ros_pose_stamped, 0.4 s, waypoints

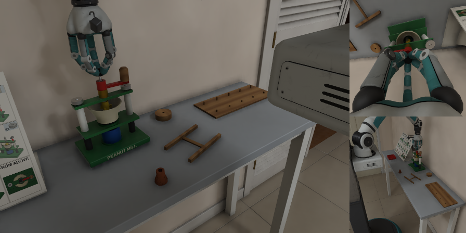R 616 292 1093, 0 0 -100, 88 48 0, 17, tips 0 -15 146, 16 -5 146, 10 15 146, -10 14 147, -15 -5 147. Base. Camera -6 458 1288, 74 -46 -49, -55 -83 -4
pose: {position: {x: 0.6156, y: 0.2921, z: 1.0934}, orientation: {x: -0.511, y: -0.860, z: 0.001, w: 0.002}}
gripper: {position: 0.0172}
thumb: {thumb_x: 0.0000, thumb_y: -0.0151, thumb_z: 0.1465}
index: {index_x: 0.0157, index_y: -0.0045, index_z: 0.1465}
middle: {middle_x: 0.0098, middle_y: 0.0146, middle_z: 0.1463}
ring: {ring_x: -0.0101, ring_y: 0.0137, ring_z: 0.1467}
little: {little_x: -0.0149, little_y: -0.0046, little_z: 0.1468}
base: {forward: 0.0000, left: 0.0000, turn_left: 0.000}

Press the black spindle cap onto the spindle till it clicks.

pose: {position: {x: 0.6155, y: 0.2915, z: 1.0886}, orientation: {x: -0.511, y: -0.860, z: 0.001, w: 0.002}}
gripper: {position: 0.0026}
thumb: {thumb_x: 0.0000, thumb_y: -0.0059, thumb_z: 0.1421}
index: {index_x: 0.0037, index_y: -0.0015, index_z: 0.1395}
middle: {middle_x: 0.0028, middle_y: 0.0036, middle_z: 0.1393}
ring: {ring_x: -0.0021, ring_y: 0.0027, ring_z: 0.1387}
little: {little_x: -0.0029, little_y: 0.0004, little_z: 0.1398}
base: {forward: 0.0000, left: 0.0001, turn_left: 0.000}
